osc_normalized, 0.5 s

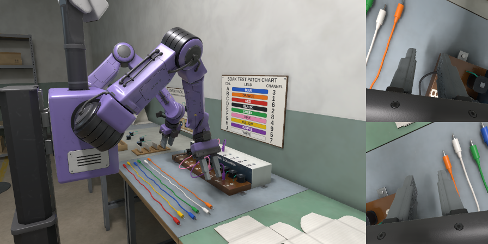R 449 -190 99, 3 -47 -88, -99 13 -10, 32. L 465 248 101, 0 47 -88, 97 21 11, 32. Base. Camera -32 -890 462, 45 87 -20, 89 -46 -1

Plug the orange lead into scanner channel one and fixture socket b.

[-0.163, -0.104, -0.158, -0.486, 0.142, 0.142, 0.32, -0.323, 0.299, -0.163, 0.472, 0.164, -0.152, 0.32, 0.000, 0.000, 0.000]
